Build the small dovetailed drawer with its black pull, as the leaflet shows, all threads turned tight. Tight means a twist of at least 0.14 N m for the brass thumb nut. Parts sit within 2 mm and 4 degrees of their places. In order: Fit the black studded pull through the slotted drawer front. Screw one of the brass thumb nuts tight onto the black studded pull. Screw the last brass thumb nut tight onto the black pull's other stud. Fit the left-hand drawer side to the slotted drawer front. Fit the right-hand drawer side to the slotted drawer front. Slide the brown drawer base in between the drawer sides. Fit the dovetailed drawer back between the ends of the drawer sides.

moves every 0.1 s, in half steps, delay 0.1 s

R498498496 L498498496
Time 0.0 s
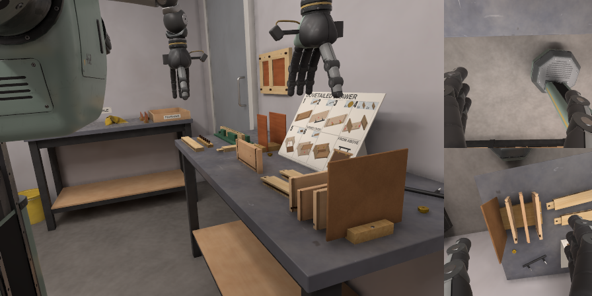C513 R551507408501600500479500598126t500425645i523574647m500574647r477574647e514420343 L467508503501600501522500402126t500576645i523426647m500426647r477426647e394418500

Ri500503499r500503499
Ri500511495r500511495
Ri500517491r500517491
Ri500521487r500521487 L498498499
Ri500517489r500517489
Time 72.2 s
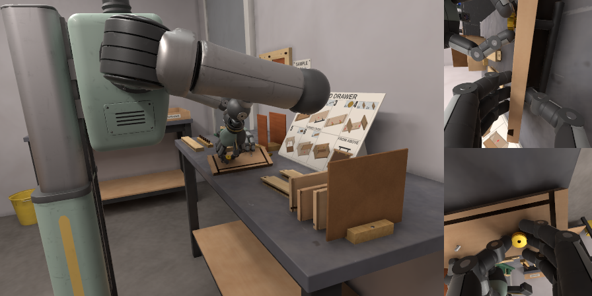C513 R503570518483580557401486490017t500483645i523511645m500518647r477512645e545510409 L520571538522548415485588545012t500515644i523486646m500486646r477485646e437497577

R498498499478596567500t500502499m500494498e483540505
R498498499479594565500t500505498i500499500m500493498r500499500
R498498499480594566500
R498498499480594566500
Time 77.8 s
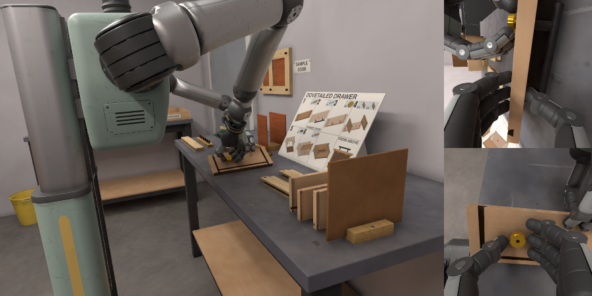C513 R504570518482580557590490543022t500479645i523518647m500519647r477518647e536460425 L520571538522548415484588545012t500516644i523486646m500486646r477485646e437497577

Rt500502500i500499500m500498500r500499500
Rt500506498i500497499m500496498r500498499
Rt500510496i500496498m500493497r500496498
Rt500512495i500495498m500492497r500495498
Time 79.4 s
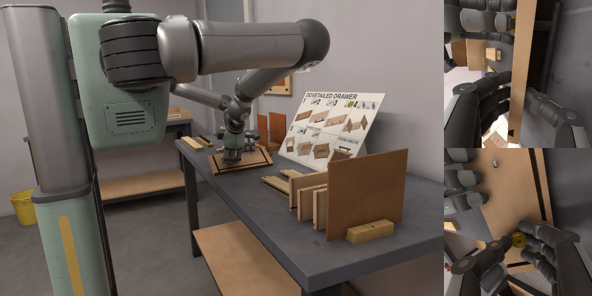C513 R504570518483580557496557418016t500484644i523509644m500518647r477510645e546484414 L520571538522548415484588545012t500515644i523486646m500486646r477485646e437497577

R497498498479596568500t500508497
R498498499479594568500
R498496499479594568500
R498496499479596568500e495546493
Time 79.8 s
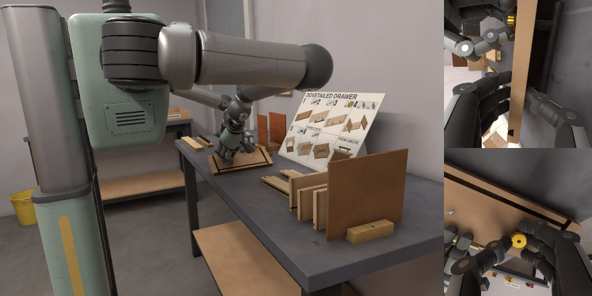C513 R503570518482580557421523443016t500484644i523509644m500518647r477510645e547496411 L520571538522548415484588545012t500516644i523486646m500486646r477485646e437497577

R500496497479596568500
R500496497478594567500
R498498499478594567500
R498498499479596568500
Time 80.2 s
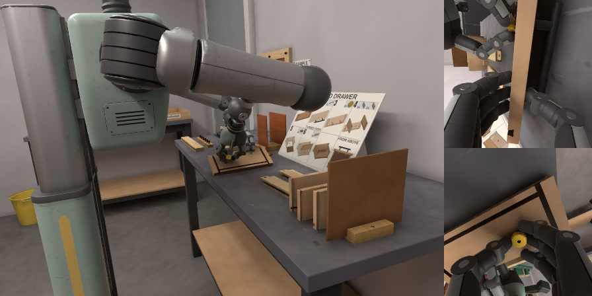C513 R504570518482580557405471511016t500484644i523509644m500518647r477510645e545507409 L520571538522548415484588545012t500516644i523486646m500486646r477485646e437497577

R498498499480594566500
R500498497478596567500
R500496497478596567500t500507498m500489496e482538503
R498496499479596568500
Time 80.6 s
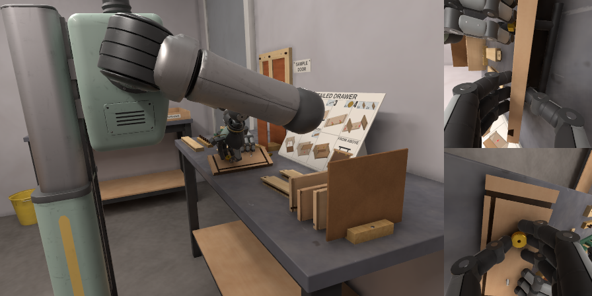C513 R504570518482580557460442570016t500484644i523509644m500518647r477510645e542518409 L520571538522548415484588545012t500516644i523486646m500486646r477485646e437497577

R498498499479596568500
R500498497478596569500
R500496497480590563500t500505498m500492497
R500498497487556538500t500502499m500498499
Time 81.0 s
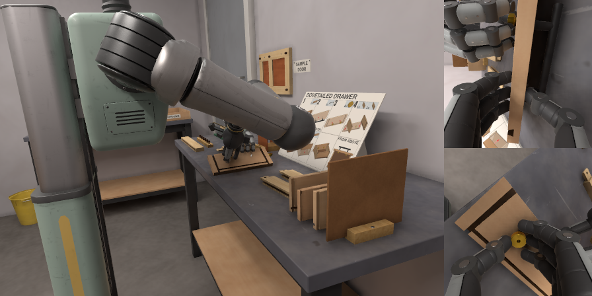C513 R503570518482580557544455578016t500483644i523509644m500517647r477510645e537527409 L520571538522548415484588545012t500516644i523486646m500486646r477485646e437497577

R501498498496520515500t500500499m500501500
Rt500500499i500501500r500501500
Rt500500499i500502500m500502500r500502500
hold
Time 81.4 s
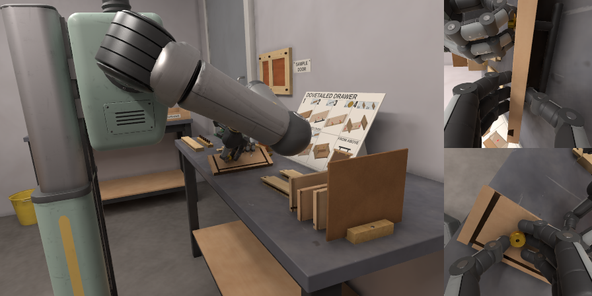C513 R504570518482580557561464570019t500481644i523509644m500518647r477510645e535531409 L520571538522548415484588545012t500516644i523486646m500486646r477485646e437497577

R497498498t500498500i500504500m500504500r500504500
Rt500497500i500504500m500504500r500504500
Rt500496500i500504500r500504500
Rt500498500
R500498497502494494500i500504501r500504501
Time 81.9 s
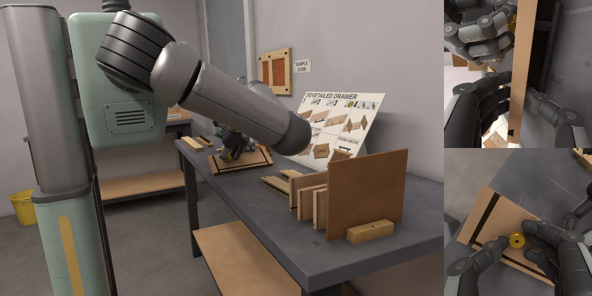C513 R504570518482580557561464570026t500478644i523514644m500522647r477514645e535530409 L520571538522548415484588545012t500516644i523486646m500486646r477485646e437497577

R500498497510464472500i500505502m500499500r500505502
R497498498516430448500i500505502r500505502e521466499
R498498499519414438500i500504501r500504501
R498498499520410437500
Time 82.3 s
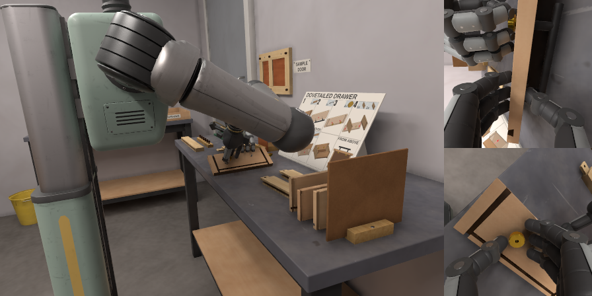C513 R504570518483580557532450580027t500477644i523519646m500522647r477519646e537527409 L520571538522548415484588545012t500516644i523486646m500486646r477485646e437497577

R497498498520410437500
R498498496521412438500
R500498497521412438500e518456499
R500498497520412437500
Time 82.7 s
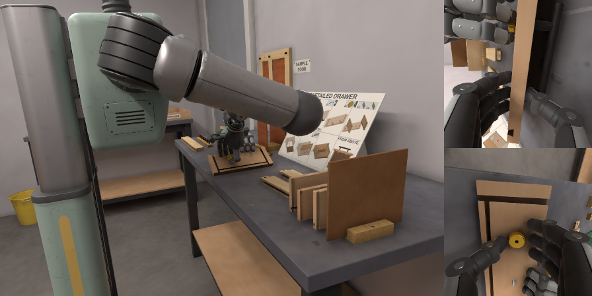C513 R503570519483580557452442566027t500477644i523521646m500522647r477521647e542519408 L520571538522548415484588545012t500516644i523486646m500486646r477485646e437497577

R498496499520410437500
R497498498520410437500
R498498496520412437500
R498498496521410435500
